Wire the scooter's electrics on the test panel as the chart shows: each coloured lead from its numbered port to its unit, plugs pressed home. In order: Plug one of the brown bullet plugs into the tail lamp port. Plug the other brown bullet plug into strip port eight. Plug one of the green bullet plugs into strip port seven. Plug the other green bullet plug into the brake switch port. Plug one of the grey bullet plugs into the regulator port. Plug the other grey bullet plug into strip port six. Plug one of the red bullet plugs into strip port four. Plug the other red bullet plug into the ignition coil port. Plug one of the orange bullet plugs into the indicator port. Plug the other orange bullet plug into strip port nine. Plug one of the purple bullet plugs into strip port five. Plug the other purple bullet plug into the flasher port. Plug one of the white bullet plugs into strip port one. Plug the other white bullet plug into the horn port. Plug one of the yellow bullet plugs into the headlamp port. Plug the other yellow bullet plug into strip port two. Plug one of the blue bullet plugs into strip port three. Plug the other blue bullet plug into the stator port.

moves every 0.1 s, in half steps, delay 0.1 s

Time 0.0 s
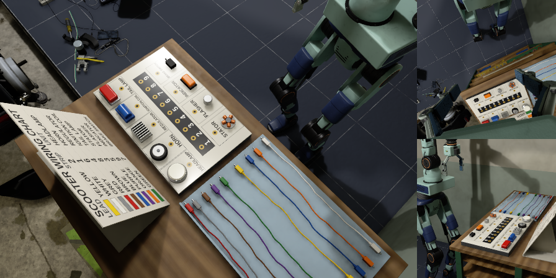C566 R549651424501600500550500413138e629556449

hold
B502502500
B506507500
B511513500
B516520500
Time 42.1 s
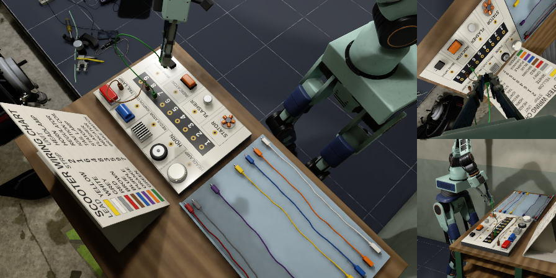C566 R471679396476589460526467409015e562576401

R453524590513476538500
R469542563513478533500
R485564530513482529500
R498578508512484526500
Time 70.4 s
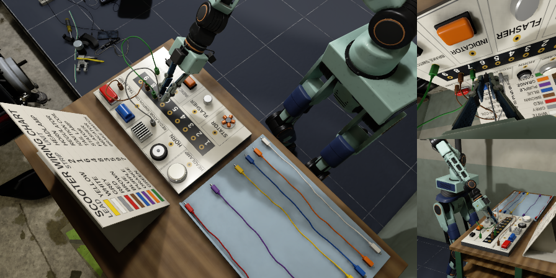C566 R468716386448576462560501420014e557599443

hold
hold
hold
R500502500
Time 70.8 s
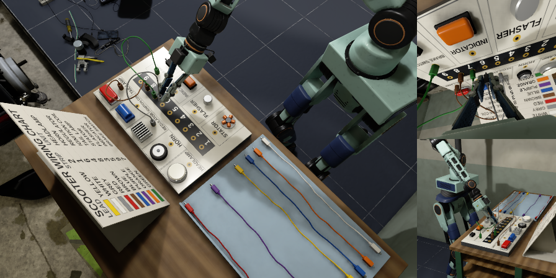C566 R468716386448576462560501420014e557599443

R500512500501500498500
R500522500502500496500
R500520500
R500514500
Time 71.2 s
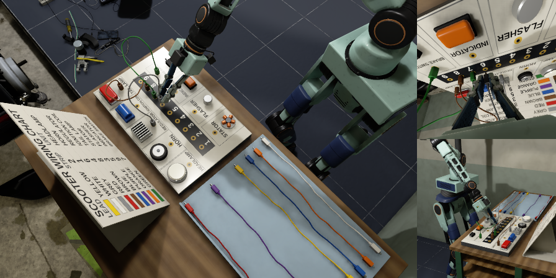C566 R468718386449577463560501420014e556599442

R500512500
R500512500
R500514500
R500518500
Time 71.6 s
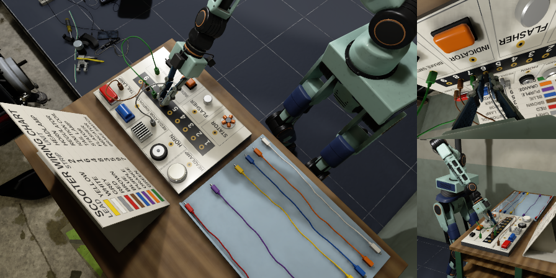C566 R468721386449577463560501420014e555603444

R500520500
R500522500
hold
hold
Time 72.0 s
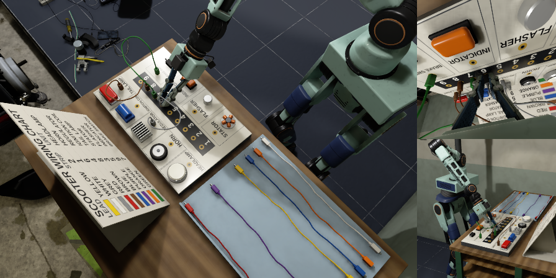C566 R468723386448577462560501420014e555606446

R500508500
R500504500
R500500500
R500498500
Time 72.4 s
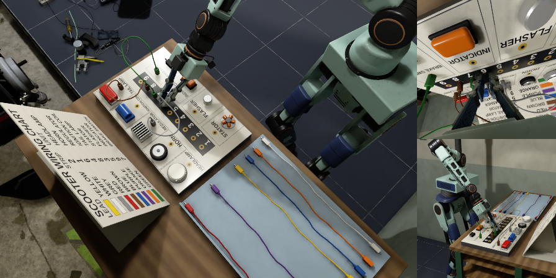C566 R468723386449577462560501420014e555605445

hold
hold
hold
hold
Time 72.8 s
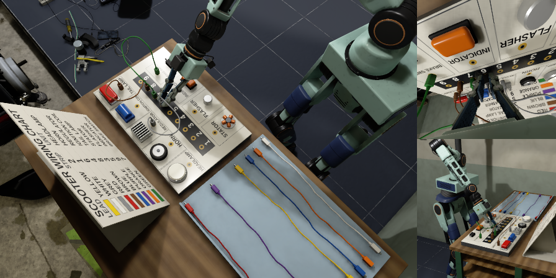C566 R468723386449577463560501420014e554604444

hold
R500498500500500500514
R500498500500500500506
R502498501
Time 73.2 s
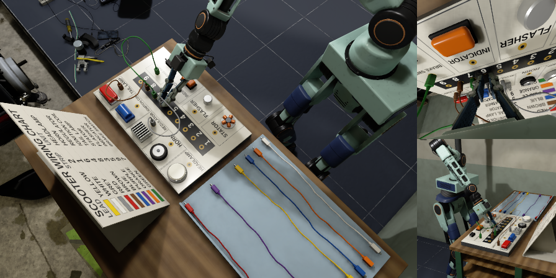C566 R468722386449577463560501420021e554604444

hold
R502498501
R508486506
R516468513500500500504
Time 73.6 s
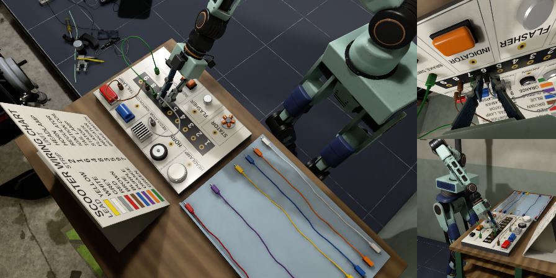C566 R468722386449577463560501420020e556602444

R525436517
R529408519501500498500e548390430
R521392511504498496500
R510376503505498494500
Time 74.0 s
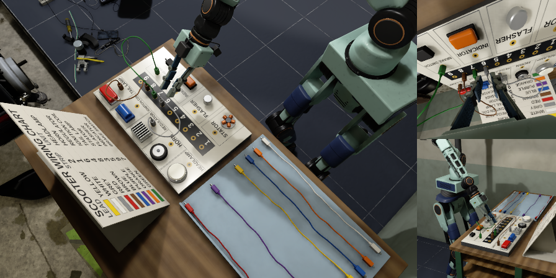C566 R473709390449578463559501420024e562589438

R504374496507498490500
R503384490511498487500
R504408466513498484500
R509438437513498484511
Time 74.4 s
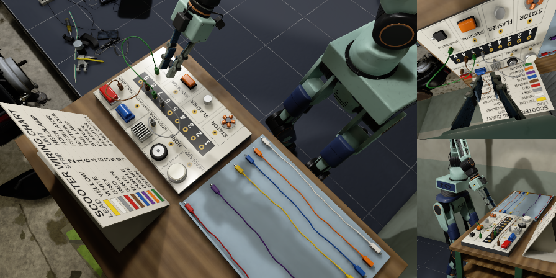C566 R474681389455583468561502421024e576567405

R514476409513498484500
R519508391514498485500
R521530383514498485500
R520540380512498486500
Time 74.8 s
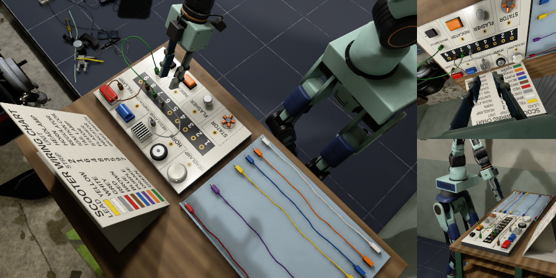C566 R478678368466591476562502422035e575567390

R520546385512498486500
R521550383512498486500
R521550383512498486500
R521548386510498485500
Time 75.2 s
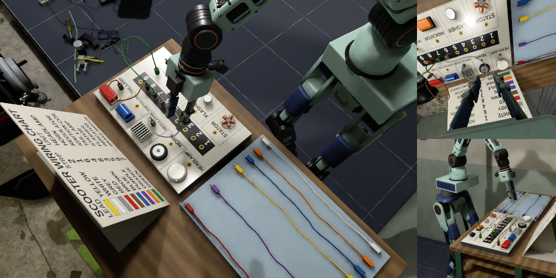C566 R483688343477596484564502423035e569574374

R520546389510498485500
R521550387512498486500
R520558394512498486500
R516566405509496487500
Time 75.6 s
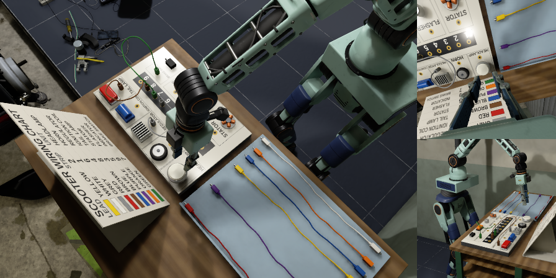C566 R487699318489599493565502424035e562588356

R512576423508496488500
R510582436508498488500
R509566455504500491500
R504542473502500496500
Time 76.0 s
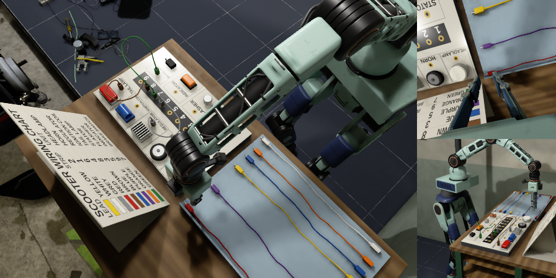C566 R490715302499600500567501425035e556606345

R502518487
hold
hold
hold
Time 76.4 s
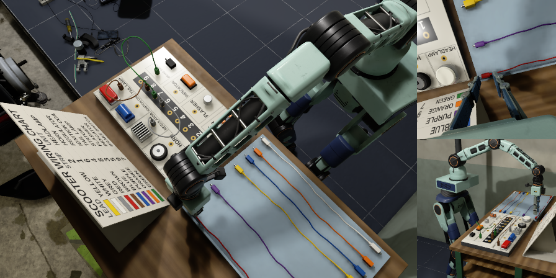C566 R490719300500600501567501425035e555609344

R499512502498500499500
R497524505
R497534505498502499500
R498532504
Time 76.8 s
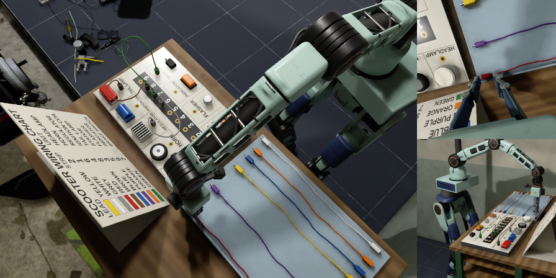C566 R490722300500600500567500425035e554610344

R499524502
R499516502
hold
hold
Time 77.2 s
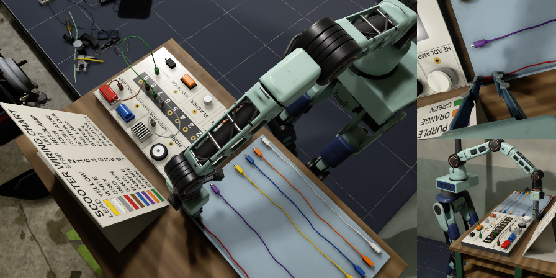C566 R490727301500600499566499425036e553613344

hold
R500504500500500500490
R500504500500500500490
R500504500500500500490
R499506502502500501471
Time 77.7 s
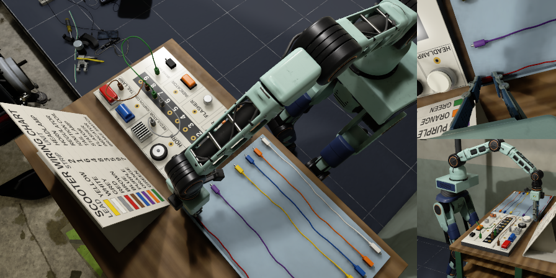C566 R490727301500600499566499425027e553612344

hold
hold
hold
hold
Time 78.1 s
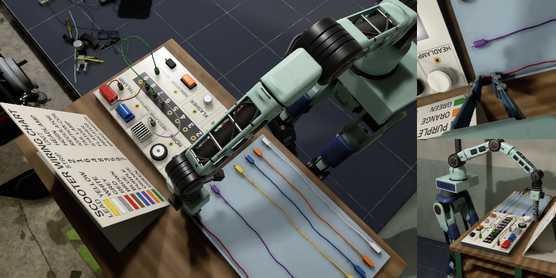C566 R490727301500600499566500425025e553612344

R503502504
R506500505
R516498513
R526496520
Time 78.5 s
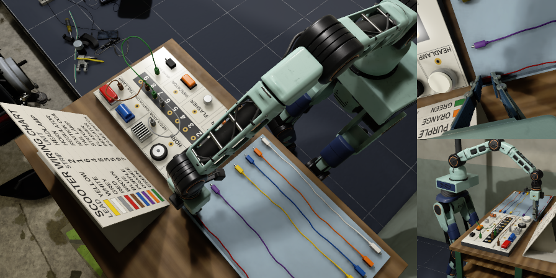C566 R491727301500600499566500425025e554611344

R531496522
R530500521
R523502516
R515500510
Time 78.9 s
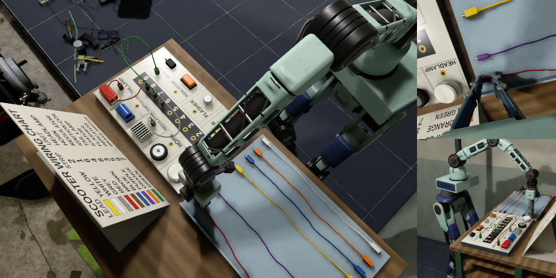C566 R498726306500600499566500425025e557604346

hold
R502500501500500500514
R500500500500500500508
hold
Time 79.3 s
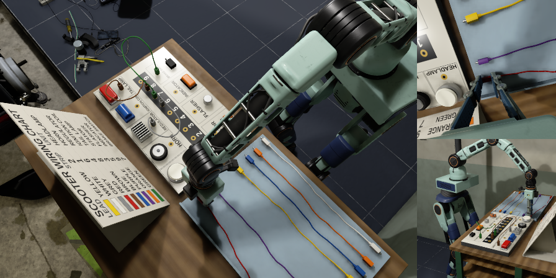C566 R499726307500600500566500425029e557603346

hold
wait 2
R500492500
R500484500500496500491
R500476500505488503500
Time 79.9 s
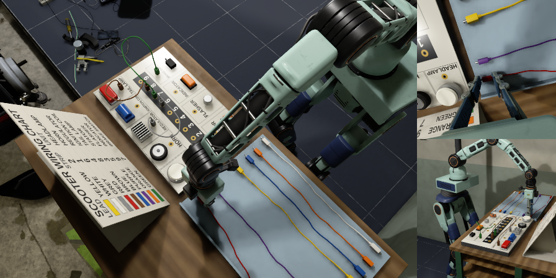C566 R499725307500600500566500425033e557602346

R503474499512478508500
R505476494519464512500
R506482492525454513500
R505488489528452512500
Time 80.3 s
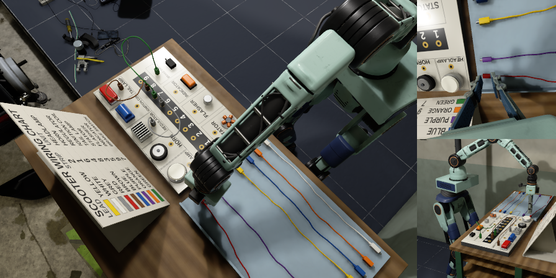C566 R499720306491599511583514446024e564600342

R505490489530450511500e539514453
R507488490532452507500
R509488487535452506500
R506492487536454504500
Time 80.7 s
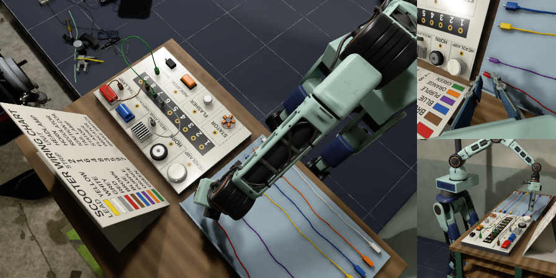C566 R501717304478593528595527485024e571603333

R508496488537456503500
R507502490538456499500
R506508487539456497500
R506514487542458496500
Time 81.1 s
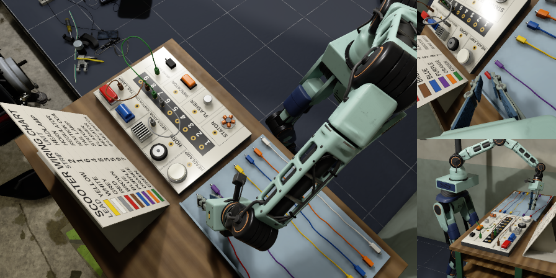C566 R502717302468585542594526520024e575608327

R508516488542460496500
R507516490541464494500
R506516492540468491500
R504514493530476493500
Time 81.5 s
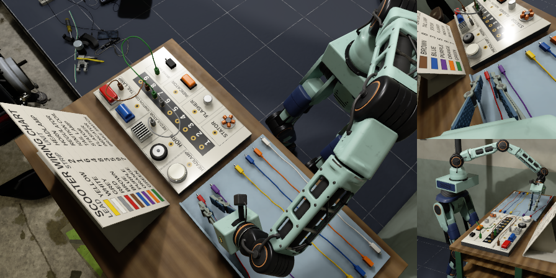C566 R503720299457571556584510553024e579621319

R503508495520484496500
hold
R501500498503498499500
R499502502
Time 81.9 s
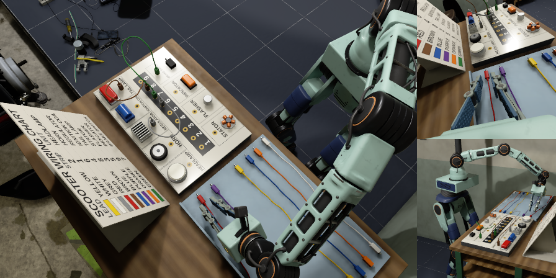C566 R504721298453565560579500562024e581628316

hold
hold
hold
R495504506
R488510514
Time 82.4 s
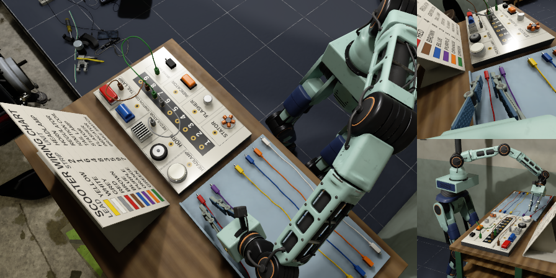C566 R504722299453565560579500562024e580628316

R483518521498498499500
R480522521
R485522517
R491522509
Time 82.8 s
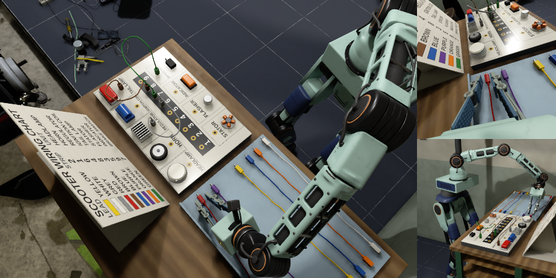C566 R500726303453565559578500562024e578629317

R496516503
R497512501
hold
hold
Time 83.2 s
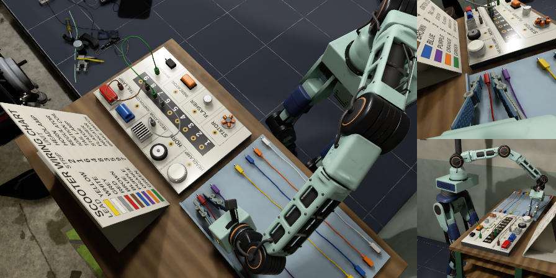C566 R499729304453565559578500562025e577631317

R500502500498498499476
hold
R500502500500500500500
hold
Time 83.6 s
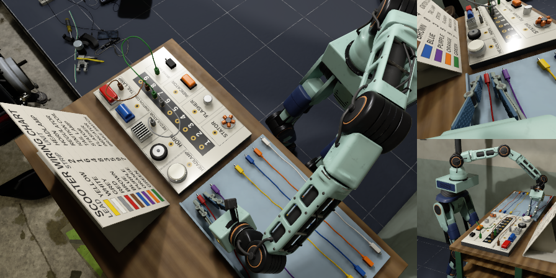C566 R499729304453566558578500563024e577630317

hold
hold
hold
hold
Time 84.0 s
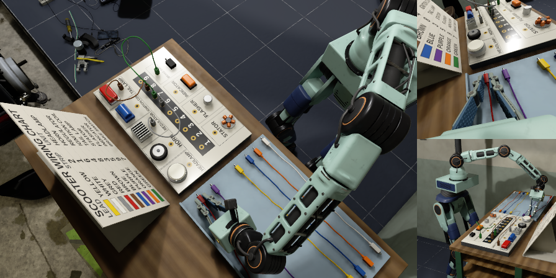C566 R499729304453566559578500563014e577631317

hold
hold
R500486500497500501500
R498468504492502503500
R495444515479508505500
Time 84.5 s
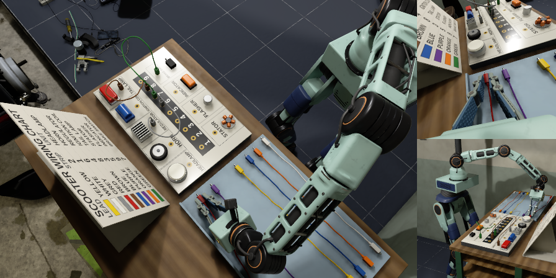C566 R499728304453566558578501563013e578629317

R490424529467512508500
R484414546458516508500
R481412560453518508500
R479414570450522506500
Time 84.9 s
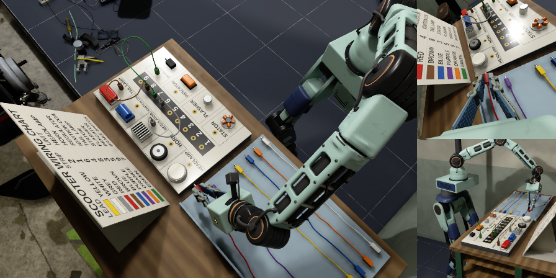C566 R497711311452577543583522552013e581598330

R478414572450522506500
R476416571451522504500
R477420573450524502500
R478434581452524498500
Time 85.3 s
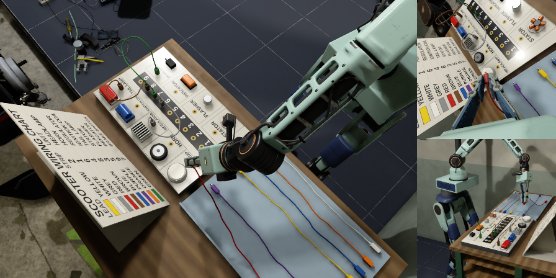C566 R492694325453586521587540528013e582579348

R479452586454522497500
R481472596453522495500e499460605
R484490604453522492500e493474599
R485504598454522493500e482486594
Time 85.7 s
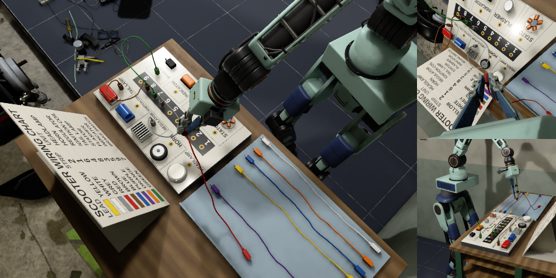C566 R488683343457590497590543497013e583567372

R487514585462520492500e476496589
R490528578462518490500e466508586
R491548572459520488500e452522588
R491568563455520487500e435538599
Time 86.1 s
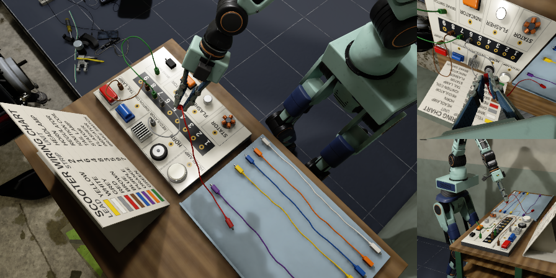C566 R485687365460588473589530467013e575567396

R488582547453520486500e423558609
R485588530456520485500e422574606
R484588510466516487500e428580585
R483576498477510493500e441572560
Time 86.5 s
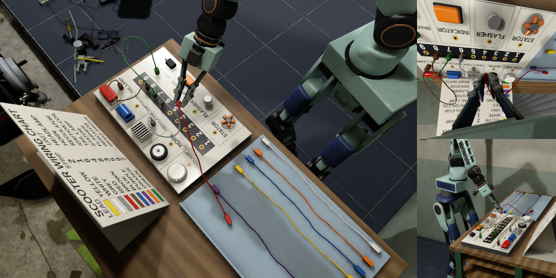C566 R483703373464581453586509449013e563577413

R489558495487506496500
R496536496
hold
R500504500
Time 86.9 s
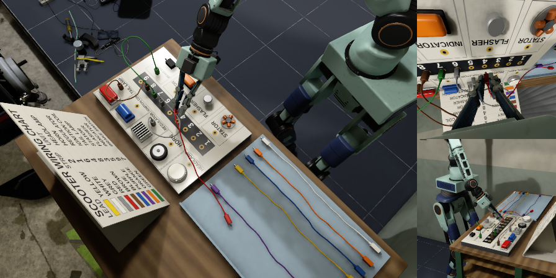C566 R480715372465576446583499445013e553589422

hold
hold
R499512497
R499522497497498501500
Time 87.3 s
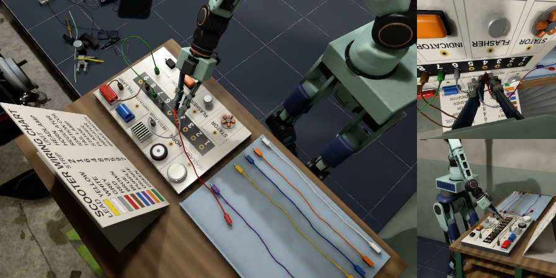C566 R480716372465576446583499444013e553589423

R499522497
R500512500
R500510500
R500512500
